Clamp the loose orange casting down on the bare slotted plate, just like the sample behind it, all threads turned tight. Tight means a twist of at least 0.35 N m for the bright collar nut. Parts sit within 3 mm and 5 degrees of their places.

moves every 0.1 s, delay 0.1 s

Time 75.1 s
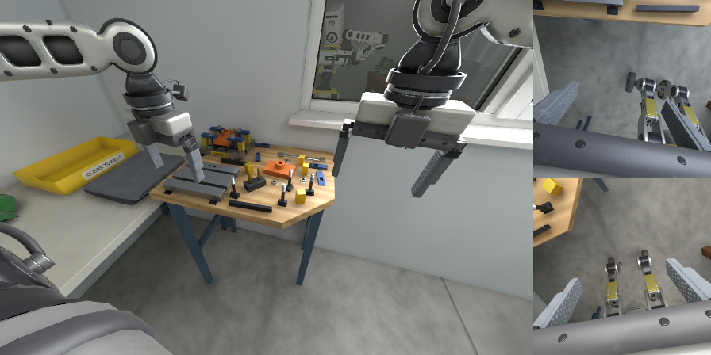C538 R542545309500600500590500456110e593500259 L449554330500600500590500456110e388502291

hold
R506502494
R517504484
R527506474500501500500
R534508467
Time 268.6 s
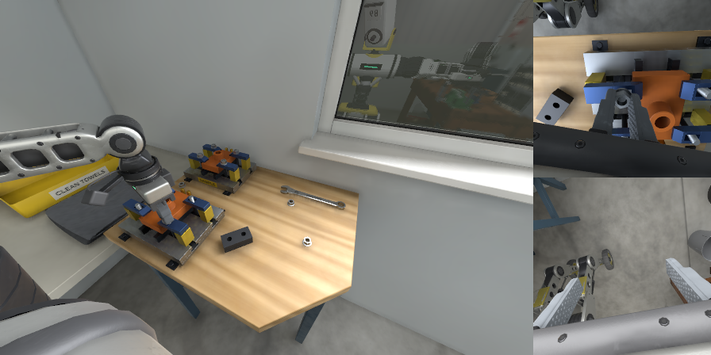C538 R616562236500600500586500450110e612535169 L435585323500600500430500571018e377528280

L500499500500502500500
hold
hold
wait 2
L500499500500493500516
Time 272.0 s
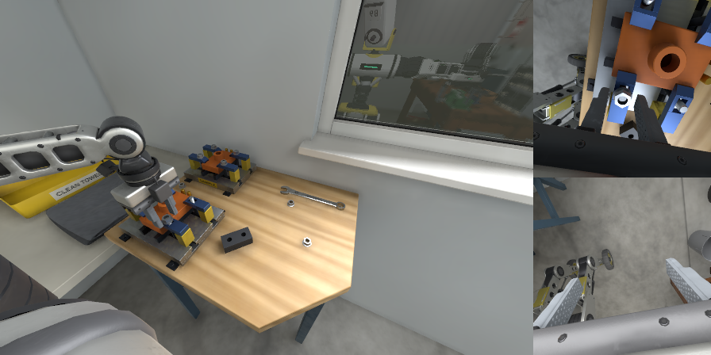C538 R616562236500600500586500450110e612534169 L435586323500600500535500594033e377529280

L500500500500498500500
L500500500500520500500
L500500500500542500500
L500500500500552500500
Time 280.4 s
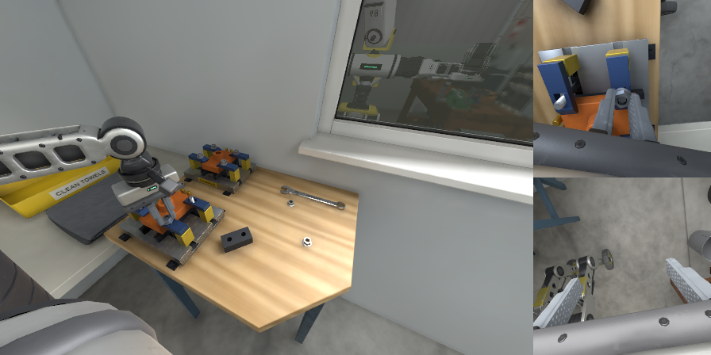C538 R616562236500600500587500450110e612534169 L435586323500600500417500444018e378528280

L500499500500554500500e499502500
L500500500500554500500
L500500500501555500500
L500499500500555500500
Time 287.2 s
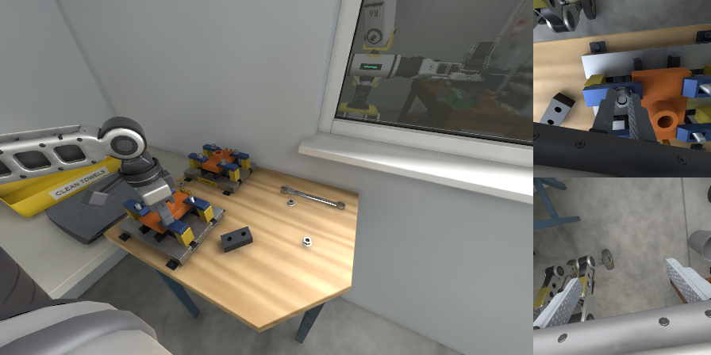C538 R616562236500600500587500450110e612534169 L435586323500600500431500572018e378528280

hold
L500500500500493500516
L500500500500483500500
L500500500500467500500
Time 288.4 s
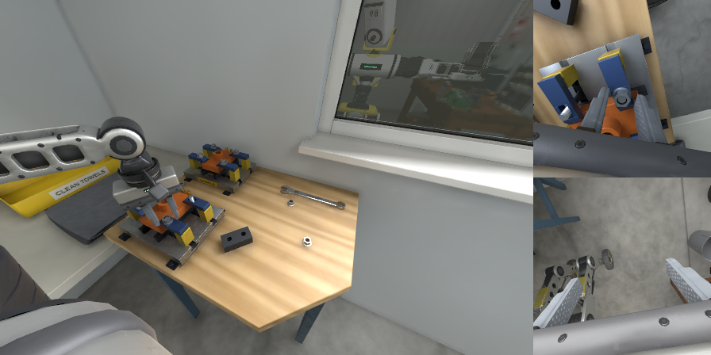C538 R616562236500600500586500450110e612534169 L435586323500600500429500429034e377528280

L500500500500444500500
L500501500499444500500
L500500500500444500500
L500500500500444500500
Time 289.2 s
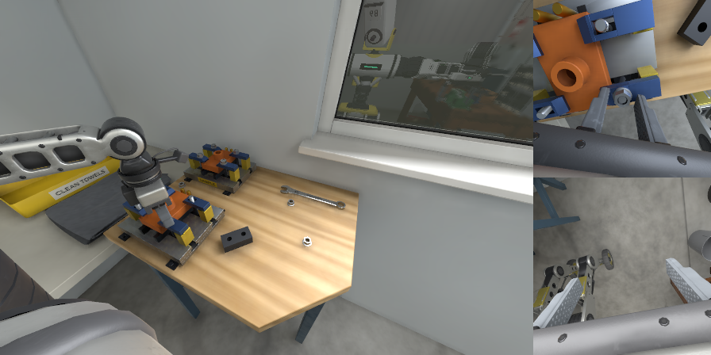C538 R616562236500600500587500450110e612534169 L435586323500600500577500436034e377528280

L500500500500444500500
L500500500500444500500
Re499500500 L500500500500444500500e500503500
L500500500500444499500
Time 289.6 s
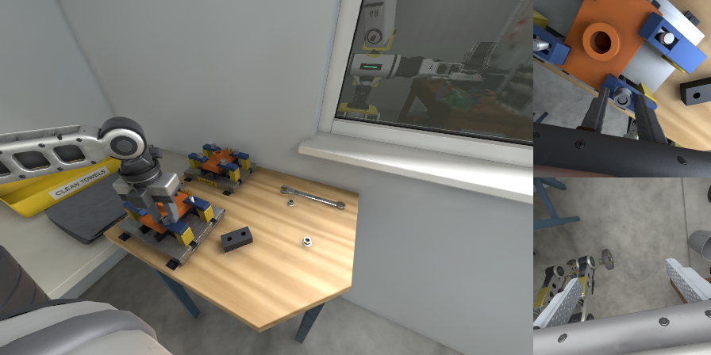C538 R616562236500600500587500450110e612534169 L435586323500600500599500514034e378528280

L500499500500444499500
L500500500500444500500
L500500500500447500500
L500500500500462500500
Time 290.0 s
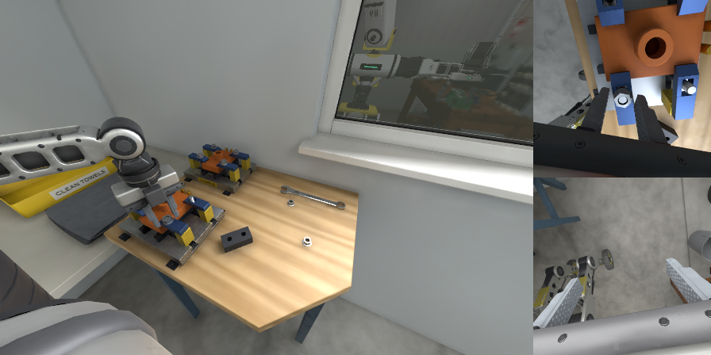C538 R616562236500600500587500450110e612534169 L435586323500600500556500583034e377528280

L500501500500479500466
L500501500500490500500
L500500500500498500500
L500500500500520500500
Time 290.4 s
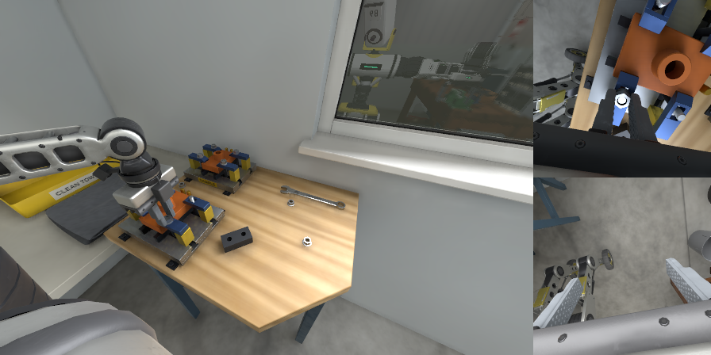C538 R616562236500600500587500450110e612534169 L435586323500600500530500596018e377528280

L500500500500542500500e499503501
L500500500500553500500
L500500500500554500500
L500500500500554500500
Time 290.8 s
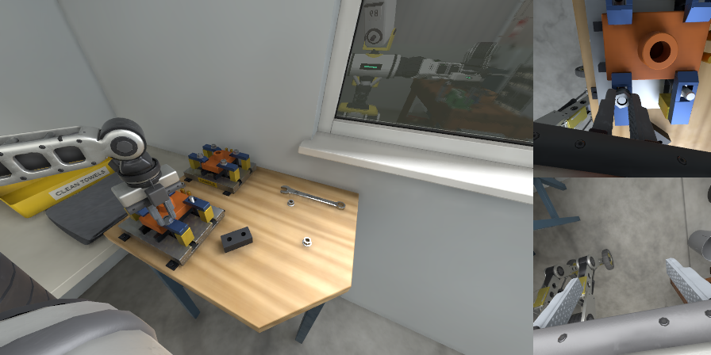C538 R616562236500600500586500450110e612534169 L435586323500600500579500561018e377528280

L500500500500555500500
L500500500500555500500
L500500499500554500500
L500500499500554500500e499503501
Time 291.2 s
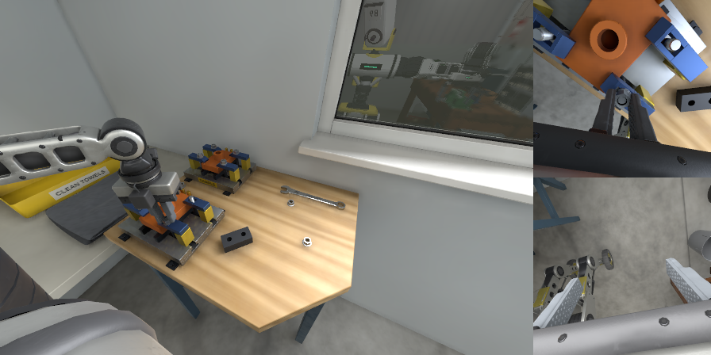C538 R616562236500600500587500450110e612534169 L435586323500600500599500485018e377528280

L500500500500554500500
L500500500500554501500
L500500500500555501500
L500500500500555500500
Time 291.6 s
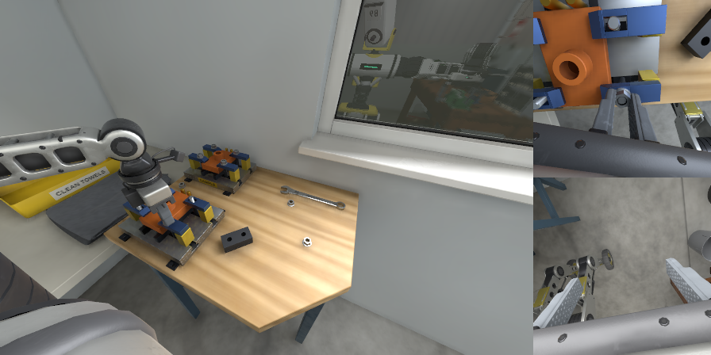C538 R616562236500600500586500450110e612534169 L435586323500600500558500419018e377528280

L499500500500554500500
L499500500500554500500
L500500500500554500500e500502501
L500500500500554500500
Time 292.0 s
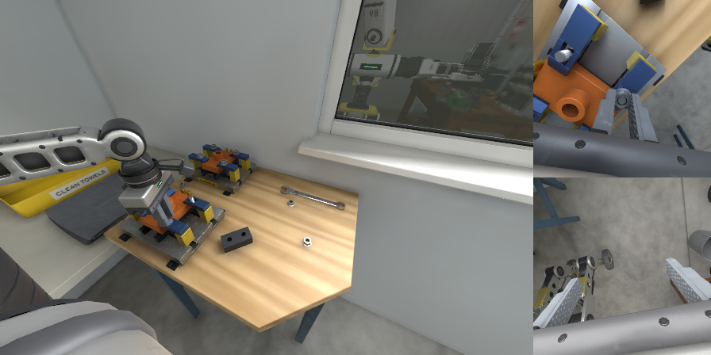C538 R616562236500600500586500450110e612534169 L435586323500600500482500402018e377528280

L500500500500555500500
L500500500500555500500
L500500500500555500500
L500500500500554500500e499502500
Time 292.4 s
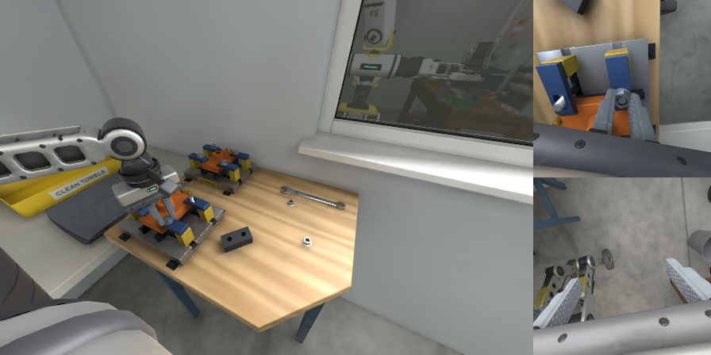C538 R616562236500600500586500450110e612534169 L435586323500600500416500446018e377528280

L500500500500551500500
L500500500500533500500
L500500500500514500500
hold
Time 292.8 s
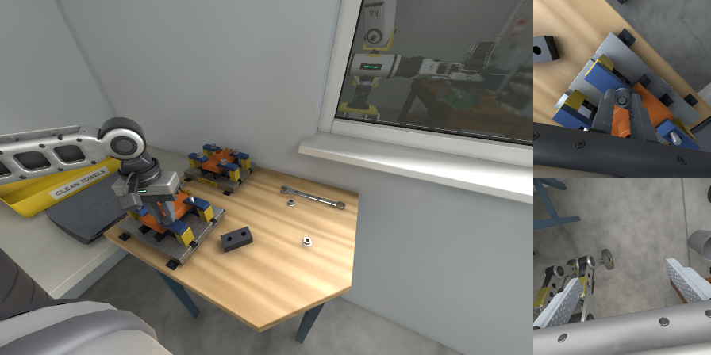C538 R616562236500600500587500450110e612534169 L435586323500600500400500499019e377528280

hold
L500500500500502500512
hold
hold
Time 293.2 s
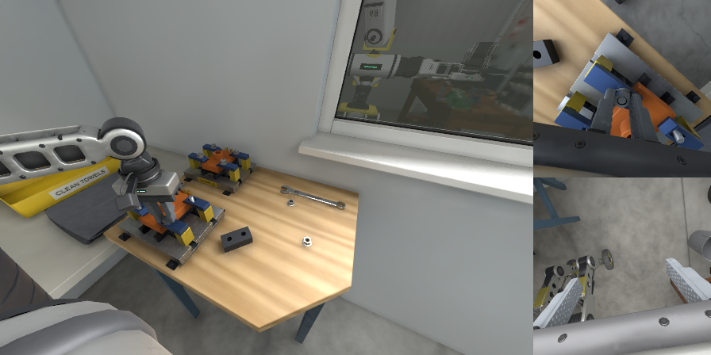C538 R616562236500600500587500450110e612534169 L435586323500600500400500501031e377528280

hold
hold
hold
L498489507500499500500
L495480516500498500504
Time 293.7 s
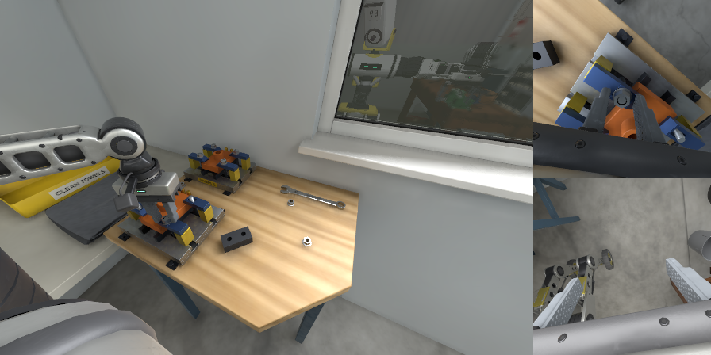C538 R616562236500600500587500450110e612534169 L435586324500600500400500501031e378528280

L491481529500496500500
L487487540500495500500
L485494546500495500500
L485499547500495500500
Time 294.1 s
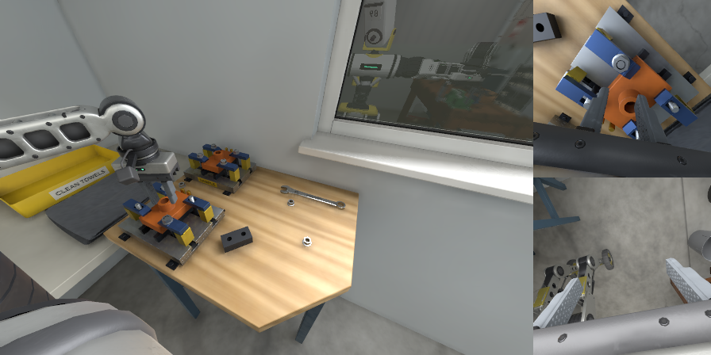C538 R616562236500600500587500450110e612534169 L431578338501600500400501496035e381529288

L484503547501494501500
L484507547501494501500e514501524
L485511547501495500500e515500525
L485514546501495500500e517501526
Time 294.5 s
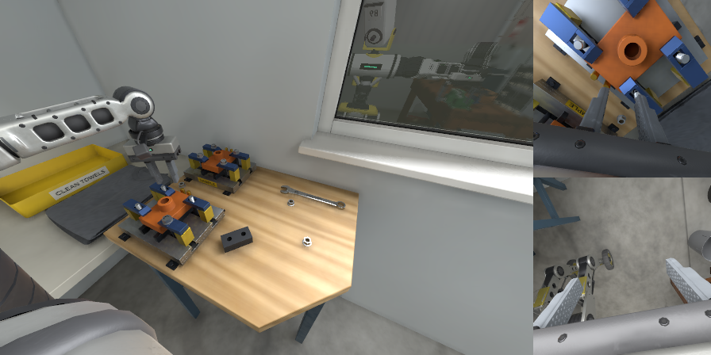C538 R616562236500600500586500450110e612534169 L424581358501600499401501487035e387530298

L485518544501495501500e519504526
L485522542501495501500e521505526
L487529538501496501500
L489534532501496501500
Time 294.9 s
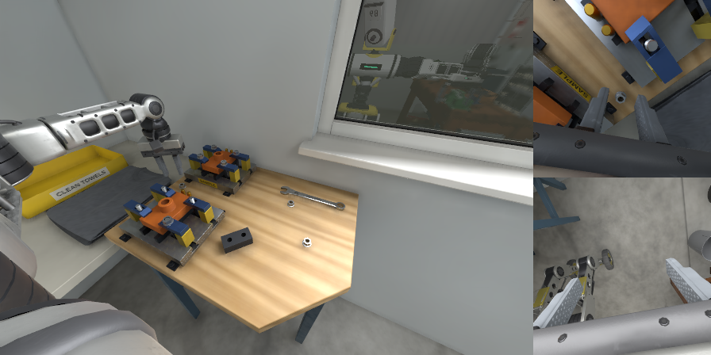C538 R616562236500600500587500450110e612534169 L418589376501600499402501480035e396532309

L493533521
L496527510501499500500
L498516504
hold
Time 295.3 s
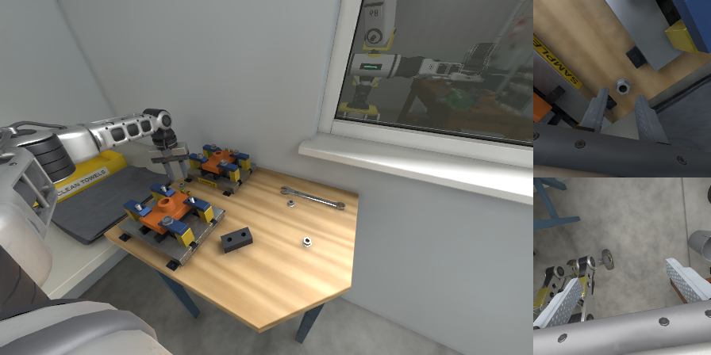C538 R616562236500600500587500450110e612534169 L415601384500600500403500477035e401536314

hold
hold
L500509499500499500500
L500518499500498500500
